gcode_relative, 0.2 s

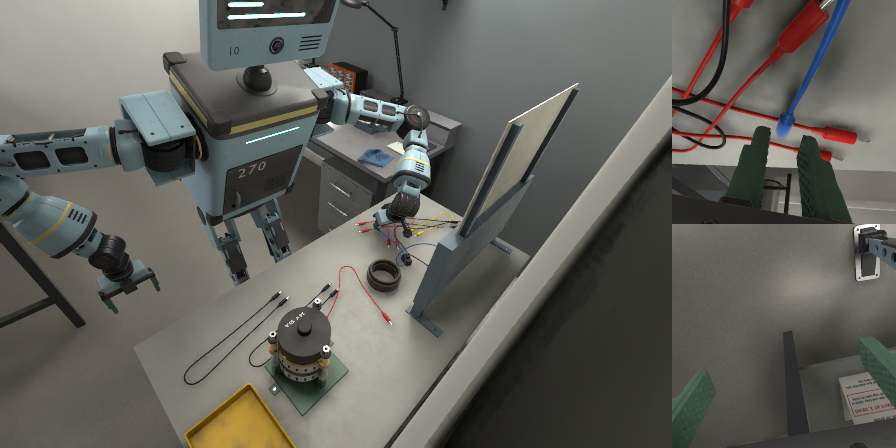R 30 -447 716, -1 2 -100, 0 100 2, 110. L 331 343 792, -49 18 -85, -36 -93 1, 22. Base. Camera 809 -444 1563, -50 56 -66, 69 72 9

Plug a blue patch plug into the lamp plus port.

T2 G91 G1 X-4.1 Y2.5 Z-1.9 A-1.2 B-3.0 C0.8 S22.3
